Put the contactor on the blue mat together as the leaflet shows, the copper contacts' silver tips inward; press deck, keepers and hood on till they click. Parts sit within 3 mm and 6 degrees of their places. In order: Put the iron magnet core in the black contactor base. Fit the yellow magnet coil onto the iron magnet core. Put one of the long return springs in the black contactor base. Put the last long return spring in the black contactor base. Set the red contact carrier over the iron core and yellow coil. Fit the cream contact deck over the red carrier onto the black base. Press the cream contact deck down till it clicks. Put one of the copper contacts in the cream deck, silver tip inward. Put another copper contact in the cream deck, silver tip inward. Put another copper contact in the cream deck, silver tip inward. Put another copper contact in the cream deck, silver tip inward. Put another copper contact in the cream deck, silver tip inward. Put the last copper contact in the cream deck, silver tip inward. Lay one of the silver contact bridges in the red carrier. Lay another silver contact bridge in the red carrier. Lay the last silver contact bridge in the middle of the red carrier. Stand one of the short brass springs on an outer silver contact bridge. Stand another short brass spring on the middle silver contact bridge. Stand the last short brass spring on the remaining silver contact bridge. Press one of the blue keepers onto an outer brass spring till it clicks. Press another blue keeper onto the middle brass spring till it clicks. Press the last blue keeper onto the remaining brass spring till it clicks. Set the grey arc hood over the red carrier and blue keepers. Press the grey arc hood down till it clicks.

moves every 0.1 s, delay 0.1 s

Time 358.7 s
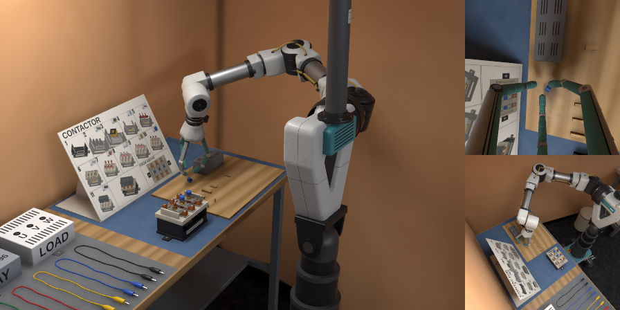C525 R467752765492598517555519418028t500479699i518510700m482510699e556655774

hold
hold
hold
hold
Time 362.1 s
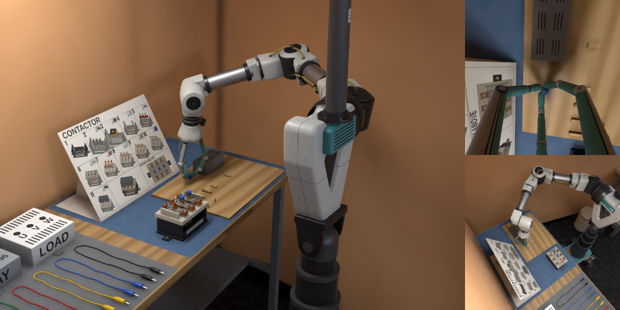C525 R468756765491599514555517418010t500491697i511503699m487504699e555657774

R508495485535500523500
R507500486535500524500
R506504488536500524500
R503508490535500524500
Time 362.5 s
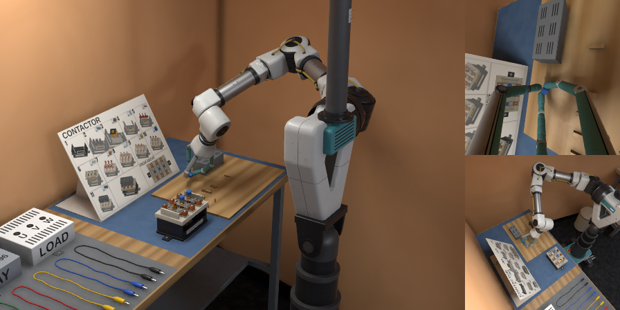C525 R469754763467579551545561435010t500491697i511503699m487504699e555651773

R501509492534500523500
R500506493524500517500e463532484
R500502495514500510500
hold
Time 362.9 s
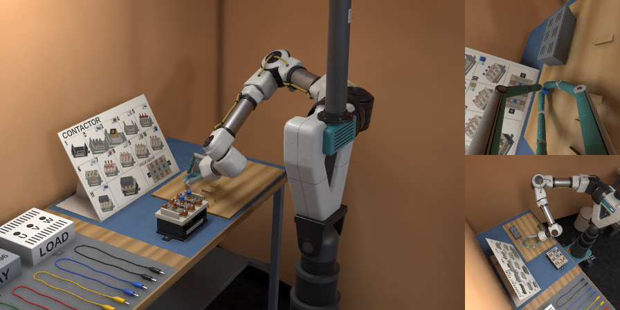C525 R469755762451548573527587460010t500491697i511503699m487504699e542662768

hold
hold
hold
R500502499
R500505499
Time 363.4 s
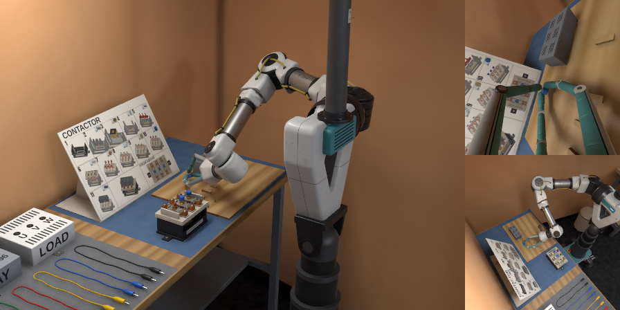C525 R469755762450545574525589463010t500491697i511503699m487504699e539663767

R500506499
R500505499
Rt500497501i495501499m505500499
Rt500491502i502505500m499504500
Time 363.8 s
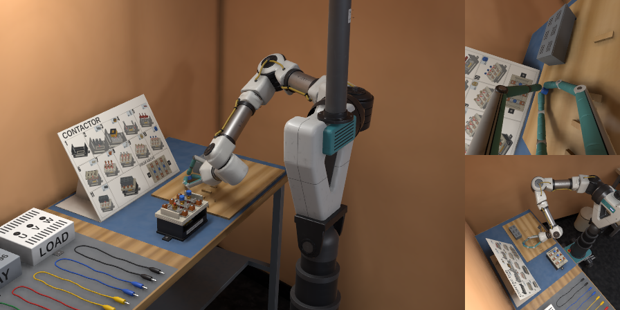C525 R469757762450545574526589463010t500491697i511503699m487504699e539665767

Rt500488502i507507501m494507501
Rt500490501i508507500
Rm495504500
Ri502501500m498501500
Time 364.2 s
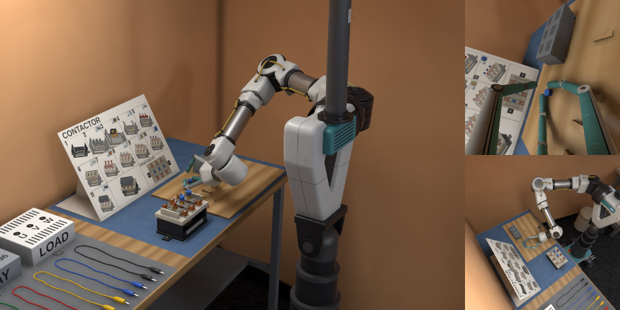C525 R468757762450545574526589463030t500478699i519511699m482511699e539665767

hold
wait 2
R502495497
R503491496
R503488495
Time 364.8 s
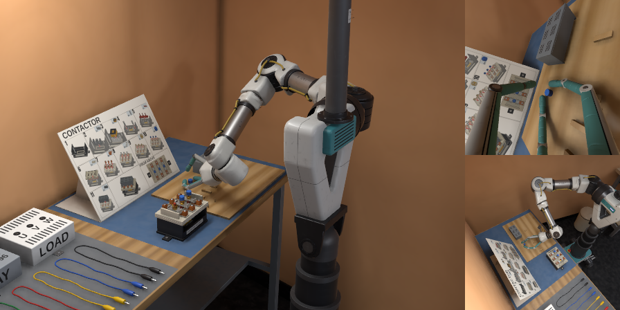C525 R469756762450545574526589463032t500478699i519511699m480511699e539664767

R503487494
R503488494
R503488494
R502491496
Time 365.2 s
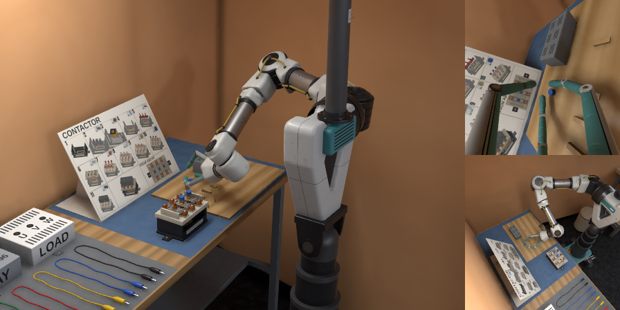C525 R470753760450545574526589462032t500478699i519511699m480511699e540662767

hold
hold
hold
R500500500492500495500t500502500i498499500m502499500e513489506
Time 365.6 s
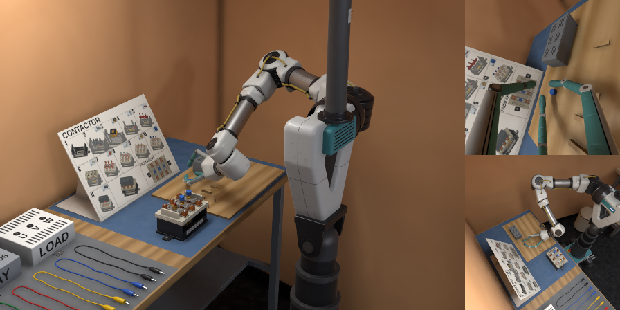C525 R470752760450545574526589463032t500478699i519511699m480511699e540662767

R499502502483500489500t500503499i496498499m504498499
R498502505474500483500t500506498i491495497m509495497
R497502505469500479500t500500501i499500500m501499500
R495499506466499477500t500503500i496498499m503498499
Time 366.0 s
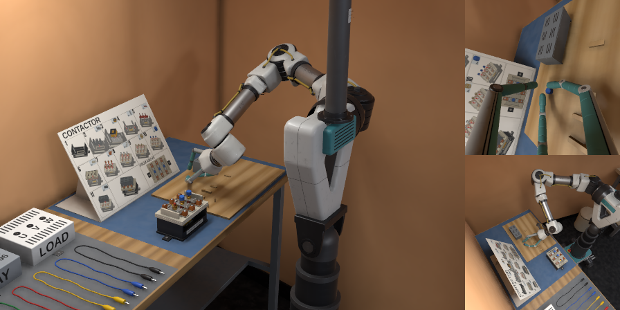C525 R470754761459565564537576446019t500482698i513507698m487508697e546657770

R493496506464498476500t500498501i504502502m496502502
R492494507464497476500
R491493507464497478500
R491494507467497480500
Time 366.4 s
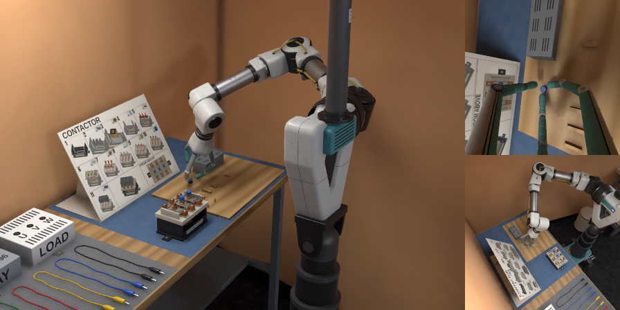C525 R470756761482593531555536424025t500480699i516509699m484509699e557652774

R493496506471498483500
R496497502481498489500
R498498499490499495500
hold
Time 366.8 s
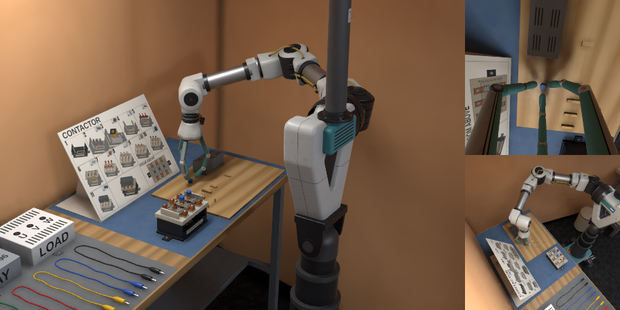C525 R469755762500600501560501420026t500480699i517509700m483510699e554657774

R501499498
hold
hold
hold
R501505498e499501500
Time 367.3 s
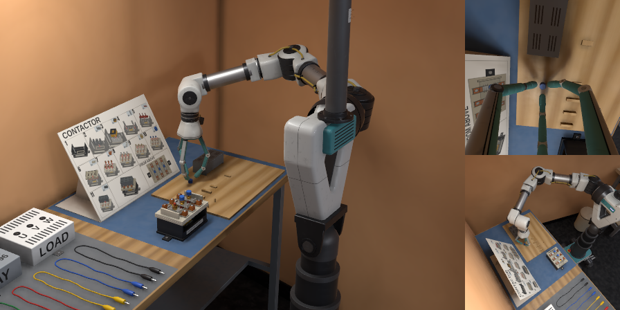C525 R469755761500600500560500420026t500480699i517509700m483510699e554658774

R501512498
R500513498
R500509499
hold
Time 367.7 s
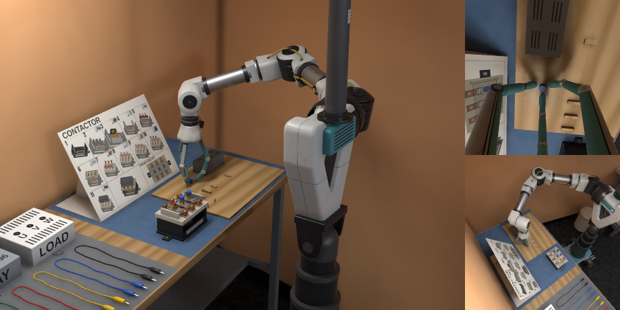C525 R469759761500600500560500420026t500480699i517509700m483510699e553659773

hold
hold
Rt500504500i496498500m504498500
hold
Rt500504500i495498500m504498500
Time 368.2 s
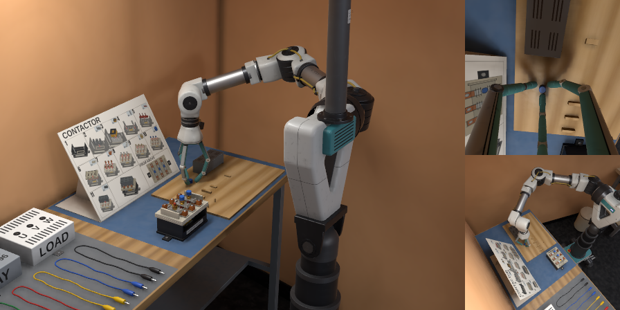C525 R469760761500600500560500420024t500481699i516509700m484509700e553659773

Rt500504500i496498500m504498500
Rt500504500i496497500m504498500
Rt500504500i496497500m504497500
Rt500501500i497498499m503498499
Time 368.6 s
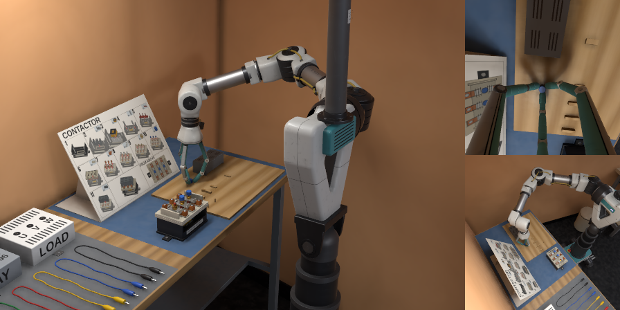C525 R469760761500600500560500420013t500487699i511506700m489507700e553659773

Rt500505498i492495497m508495497
Rt500510496i487493494m513493494
Rt500511496i486493494m514492494
R500499498
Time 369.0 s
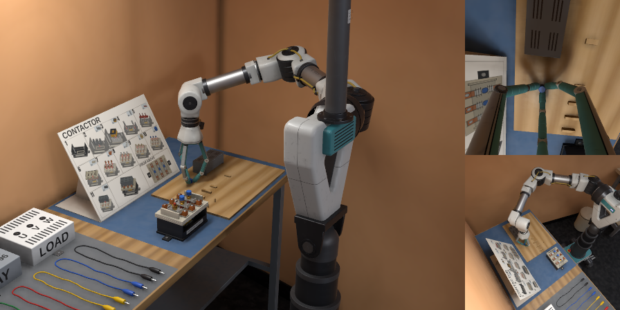C525 R469760761500600500560500420011t500487699i510506700m490506700e553659773

Rt500509497i487492494
hold
hold
R500488495
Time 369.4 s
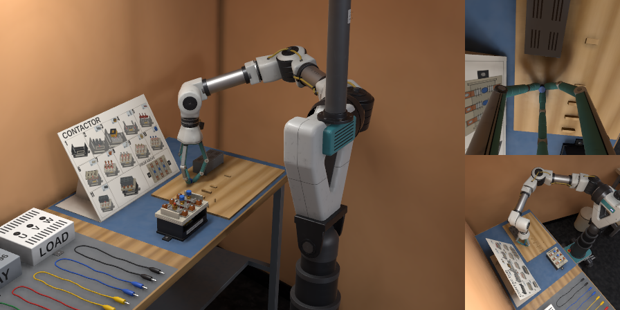C525 R469760761500600500560500420011t500488699i510505699m490506699e553659773

R499478489
R497469472
R496468455
R494468439
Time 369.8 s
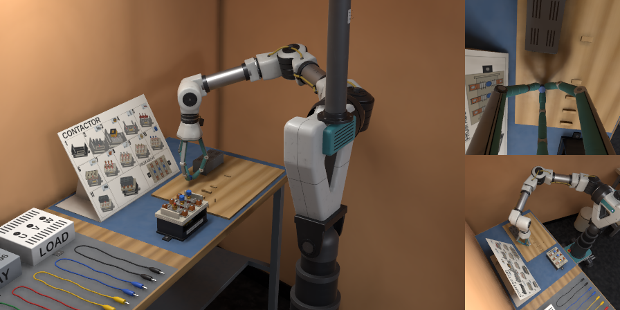C525 R469753756500600500560500420011t500488699i510505699m490506699e553655773

R493470430
R493471426
R493472424500501499500e470481483
R493472425e467478479
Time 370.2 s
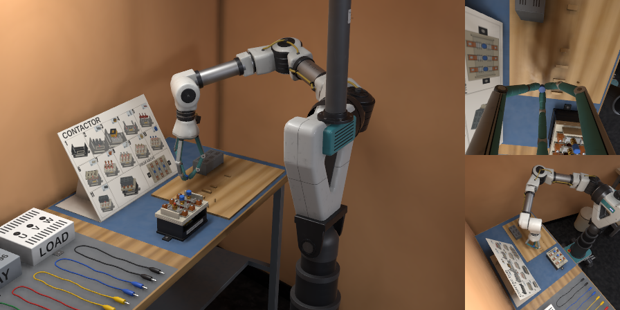C525 R467743733500600500560501420010t500488699i510505699m490506699e544649768

R493472425e467480478
R493472425e466481475
R494473425e465486473
R493474430e466486471
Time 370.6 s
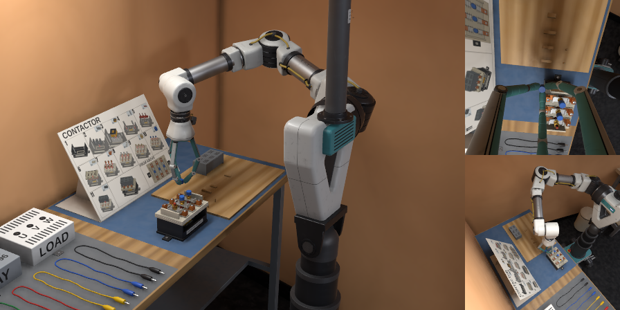C525 R465735711500600501559500419010t500488699i510505699m490506699e535643762

R495480436e470489473
R495491448
R497504460499501500500
R498516474
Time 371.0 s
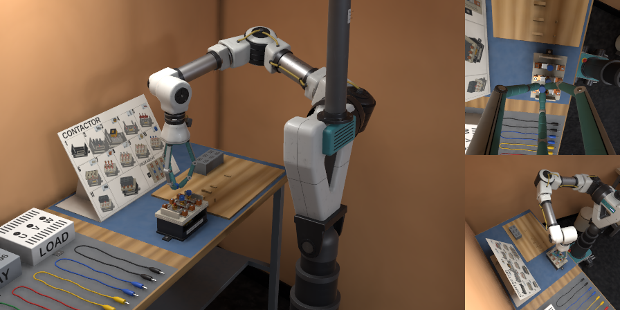C525 R462728688500600501559500419010t500488699i510505699m490506699e521639750

R499522485
R500518493
Ri487493495
hold
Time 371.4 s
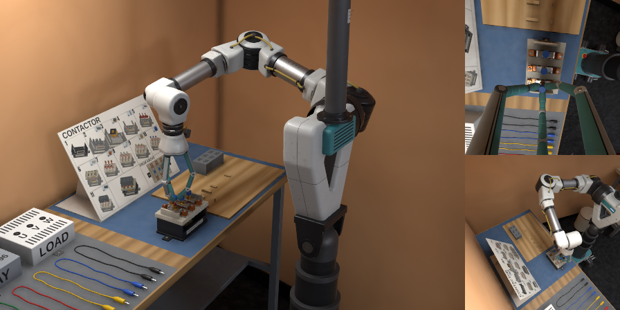C525 R462734683501600500558500419010t500488699i510505699m490506699e519642748

hold
hold
R500500499
R500501498
R500502498
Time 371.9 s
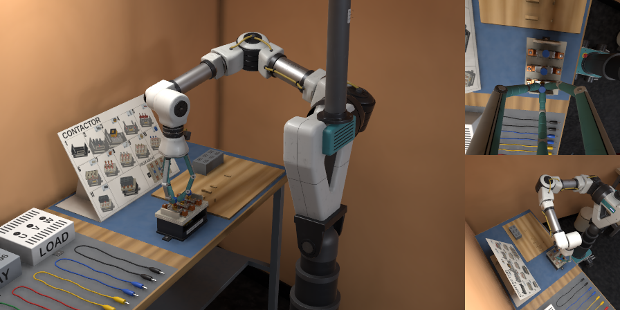C525 R462735683500600500558500419011t500488699i510506699m490506699e519642748

R500503498
R500503499
R501503499
R501503499
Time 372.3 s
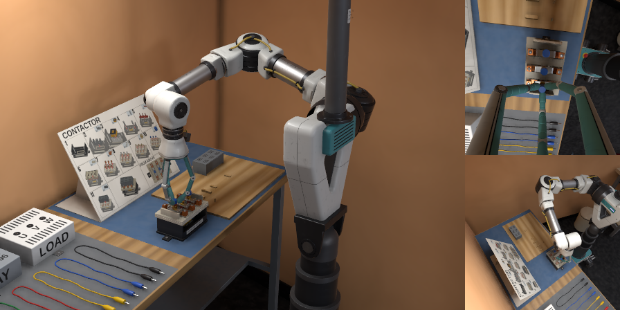C525 R462736683500600500558500419011t500488699i510506699m490506699e518643748

R501503498
R500502498
R500501498
hold
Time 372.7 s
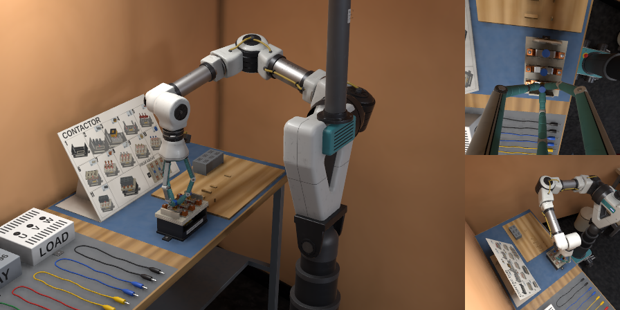C525 R462738683500600500558500419010t500488699i510506699m490506699e518643748

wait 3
R500500499
hold
hold
R500501499t500516494i478488490m522487490
Rt500525489i468483483m532481482
R500503499i467482482m533481482
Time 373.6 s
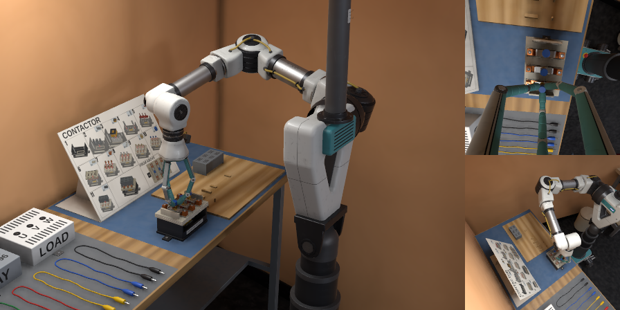C525 R462738683500600500558500419010t500488698i509506699m490506699e518644748

R500505498
R500506498i468480482
R500508498
R500508499
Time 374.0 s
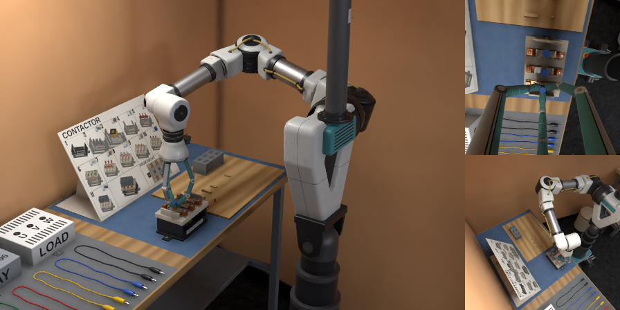C525 R462739683500600500558500419009t500489698i509506699m490506699e518644748

R500509499
hold
R500507499
R500504499
R500500499501500500500
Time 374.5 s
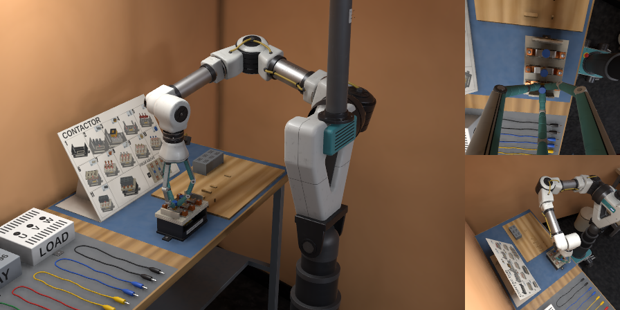C525 R462739683500600500558500419009t500489698i509506698m491505698e518644748

R500498499
R500497499
hold
hold
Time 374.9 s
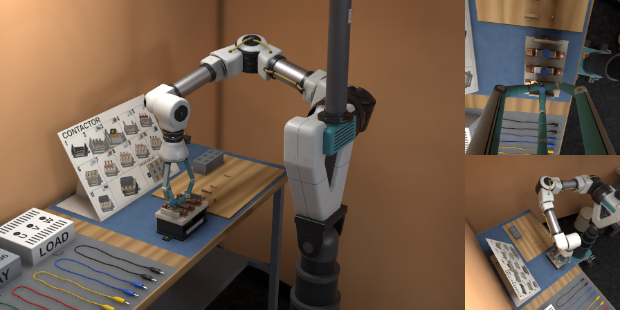C525 R462738683500600500558500419009t500489698i509506699m490505699e518644748

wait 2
Rt500513496i483490493m517490493
Rt500500499i500500501m500500501
Rt500499500i501500500m499500500
Rt500499500i501500500m499500500
Rt500499500i501501499m499501499
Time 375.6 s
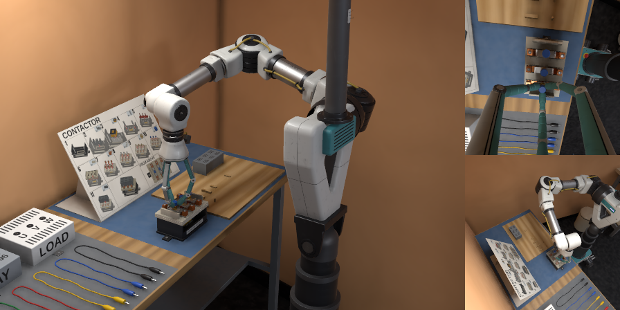C525 R462738683500600500558500419013t500487698i511507699m488506700e518644748

hold
hold
hold
R501493498t500501500
R501482499
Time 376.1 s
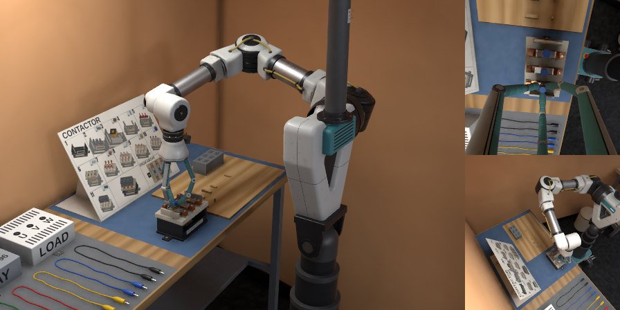C525 R462738683500600500558500419015t500486698i512508699m488507699e518644748

R501472504i501500500m499500500
R503468512500501500500t500499500i502501500m498501500
R505474525t500493501i507503500m494503500
R508486540500502500500t500486502i511506501m489506501
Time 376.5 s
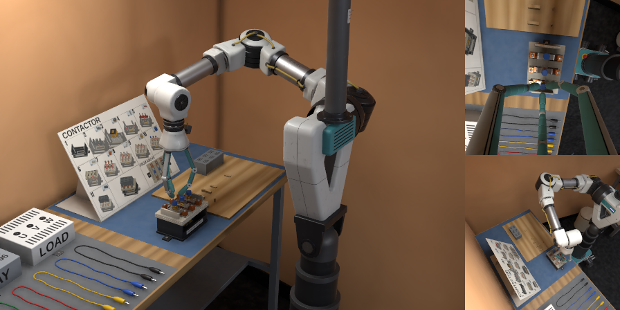C525 R462730685500600500558500418017t500486698i513508699m486508699e520640749

R511498554t500483502i515508501m486508501e536501530
R513506565500502500500t500482500i515509500m485509500
R514510571t500483500i516509500m485509500
R515512573t500485500i514508500m486508500
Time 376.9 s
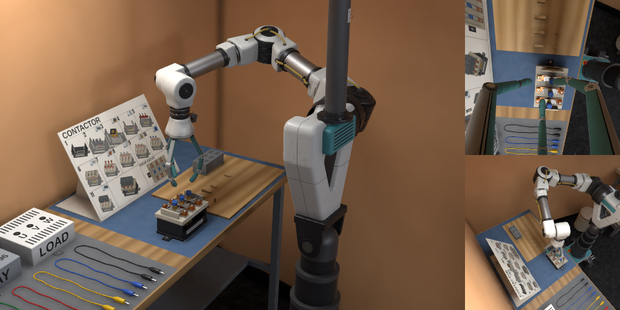C525 R466729704500600500556500417059t500464699i531518699m469518699e531639758

R514513574501502500500i509505500m491505500
R514512573
R514512574501502499500
R515512574e538511517
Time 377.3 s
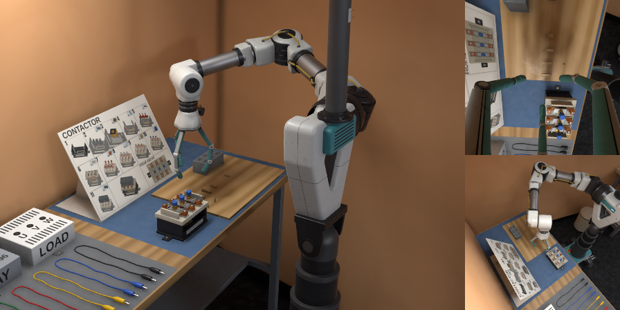C525 R470733730500600500555500416083t500452700i542524699m458524699e547644769

R515512574501502500500
R515512573
R515512573501502500500
R514512573
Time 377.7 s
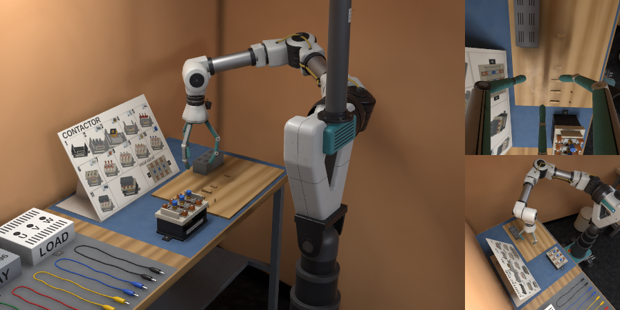C525 R475738758500600500553500415084t500452700i542524699m458524699e562649775

R513512569501502500500
R512511562
R510513548
R507515533501501500500
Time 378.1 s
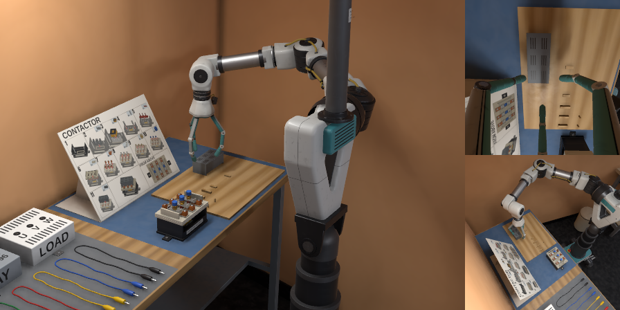C525 R479742779500600500552500414084t500452700i542524699m458524699e566653777

R504514517501501500500
R502509507
hold
hold
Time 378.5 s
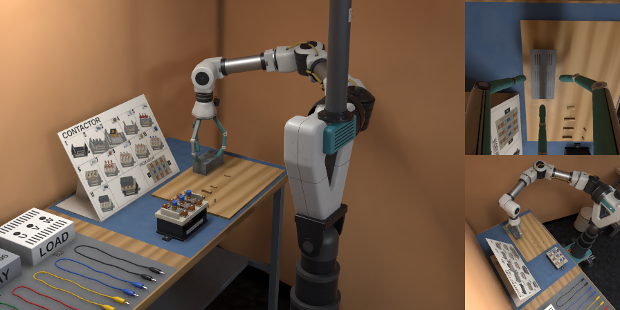C525 R480747786500600500551500414084t500452700i542524699m458524699e567656777

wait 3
R500498498
R500497498
hold
hold
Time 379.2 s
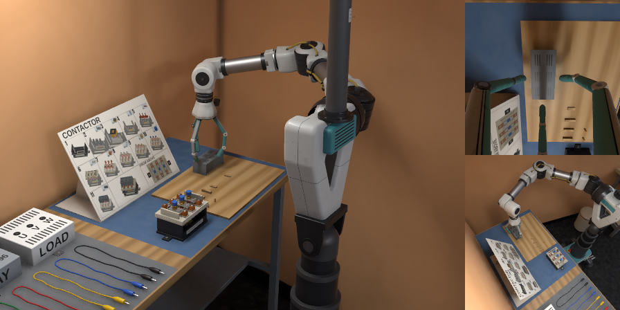C525 R480747786500600501551500414084t500452700i542524699m458524699e567656777

hold
R500505497500501500500e497502500
R500512496e496505500
R500514496e497506500
R500511498e498506500
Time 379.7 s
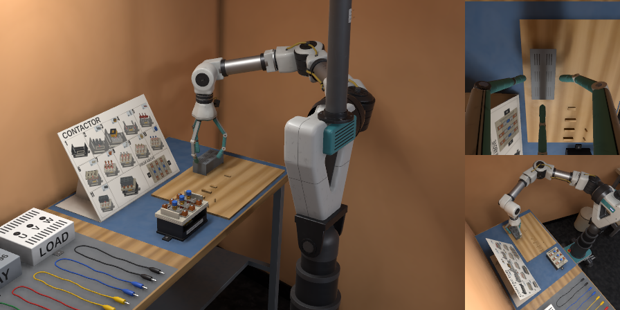C525 R480749785500600500550500413084t500452700i542524699m458524699e567656777

R501507498e499504500
R501505498
R501503498
hold
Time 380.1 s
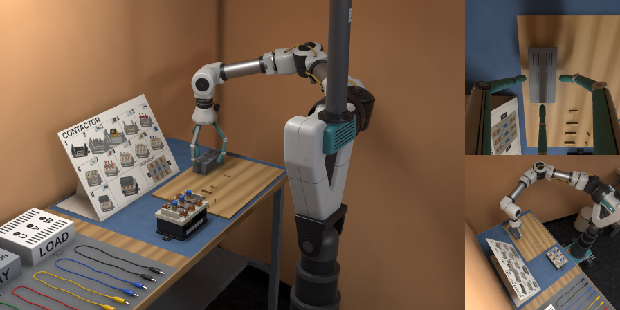C525 R480752785500600500550500413084t500452700i542524699m458524699e567657777

hold
Rt500503500i498498500m502499500
Rt500505500i496497500m504498500
Rt500505500
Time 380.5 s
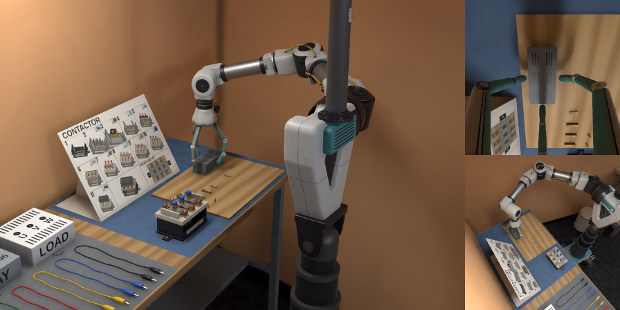C525 R480753785500600500550500413081t500454700i541523699m459524699e566657777

Rt500505500i496498500m504497500
Rt500505500i496498500m504497500
Rt500505500i496498500m504498500
Rt500505500i496498500m505498500
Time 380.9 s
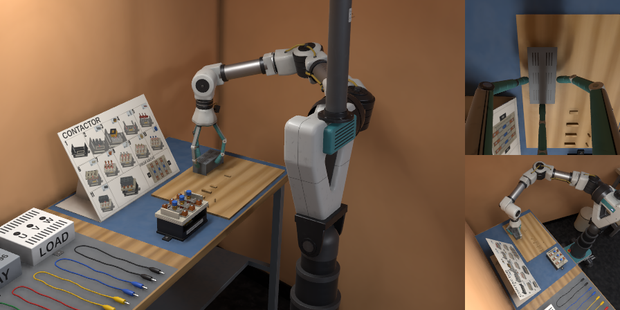C525 R480753785500600500550500413069t500461700i536521699m464520700e567657777

Rt500506500i496498500m505498500
Rt500501500i499500500m504497500
Rt500505499i494496499m505496499
R500499499t500512497i485491497m514491497
Rt500519495i476486494m522487494
Ri476485494m523487494
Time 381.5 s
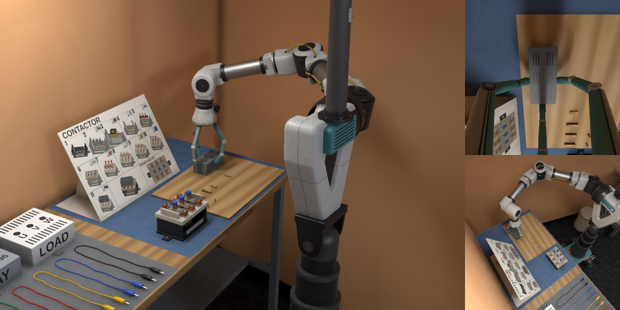C525 R480753785500600500550500413061t500465699i533520699m468519699e567657777

hold
hold
R500485498i477484493
R500471498
R499456493
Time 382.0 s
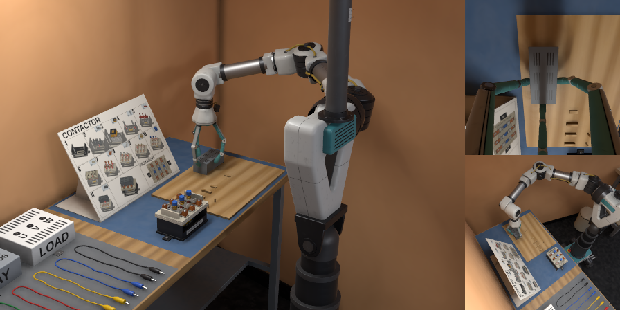C525 R480749785500600500550500413060t500466699i532520699m469518699e567655777

R499450486
R496454473
R493463460
R490473443
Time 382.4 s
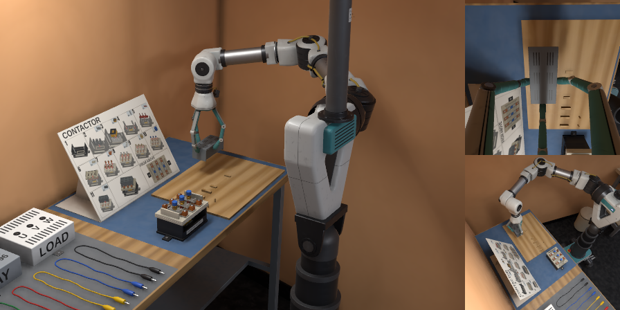C525 R479734778500600501550501413060t500466699i532520699m469518699e568649776

R487480430e483487494
R486483421e477486492
R485484418i478483494m522488494e473485490
R485483417e468484487
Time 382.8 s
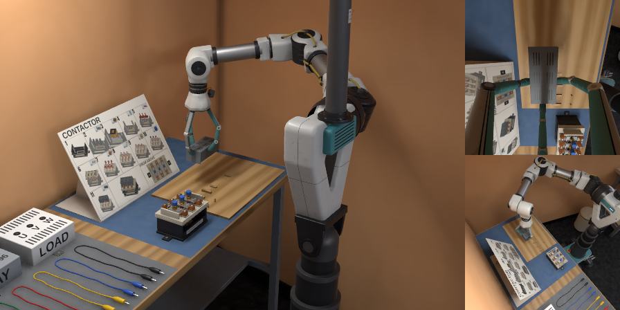C525 R475729757500600501550501413059t500466699i532520699m469518699e563645775

R486484417
R486484417
R485484417
R485484417
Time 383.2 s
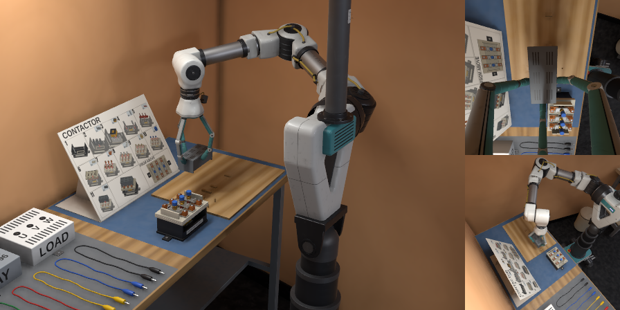C525 R470724729500600501550501413059t500465699i533519699m470518699e550640769

R486484417
R486485420e456486468
R488488426e459488467
R490498437e465494471
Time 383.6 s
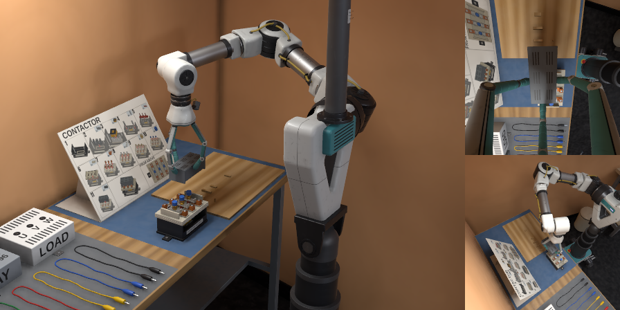C525 R465719699500600501550501413059t500465699i533519699m470518699e531633756

R492510451e471502477
R495521469499501500500
R497526483i476485493m520488494
R500520493
